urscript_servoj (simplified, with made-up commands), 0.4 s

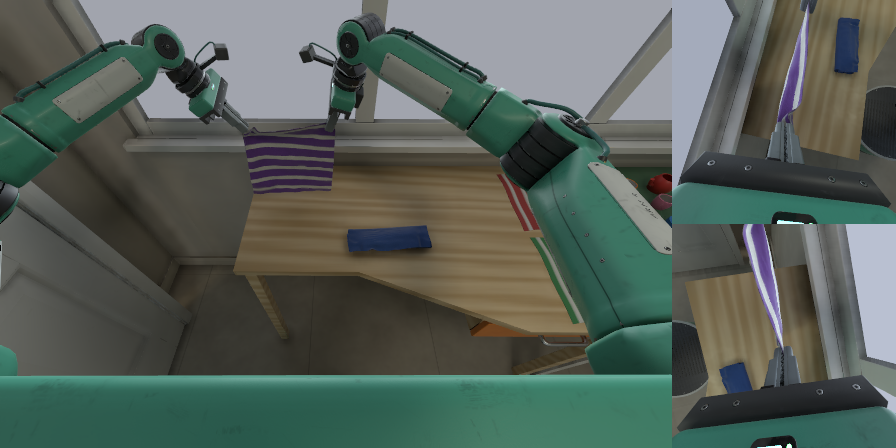R joints 84 13 -72 69 80 -83 -36, 737 15 1016, 17 29 -94, 98 -4 17, 2. L joints 84 43 -75 77 102 -75 -58, 733 232 1016, 16 -48 -86, -99 -5 -16, 2. Torso joints 610. Base. Head 0 52. Camera 132 1 1394, 61 0 -79, 0 -100 0
right: servoj([1.4666, 0.2346, -1.2595, 1.1998, 1.4025, -1.4506, -0.6303])
right: rq_move(250)
left: servoj([1.4578, 0.7546, -1.3055, 1.3378, 1.7824, -1.3124, -1.0168])
left: rq_move(251)
set_torso([0.610])
set_base([0.000, 0.000, 0.0000])
set_head([-0.0017, 0.9072])

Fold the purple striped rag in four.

right: servoj([1.4981, 0.1989, -1.2857, 1.1478, 1.3840, -1.4893, -0.6712])
right: rq_move(251)
left: servoj([1.4541, 0.7379, -1.3069, 1.2952, 1.7767, -1.3301, -1.0959])
left: rq_move(255)
